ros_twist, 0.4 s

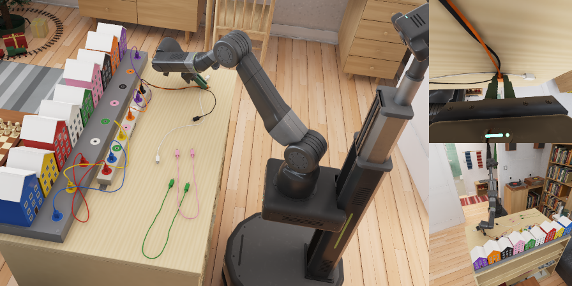R 481 -369 885, -66 -12 -74, 18 -98 0, 12. Base. Camera 299 1066 1962, 6 -71 -70, -99 -15 7

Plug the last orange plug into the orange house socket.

twist: {linear: {x: 0.006, y: -0.003, z: 0.062}, angular: {x: -0.05, y: -0.02, z: 0.01}}
gripper: {position: 0.000}
cmd_vel: {linear: {x: 0.000, y: 0.000}, angular: {z: 0.000}}
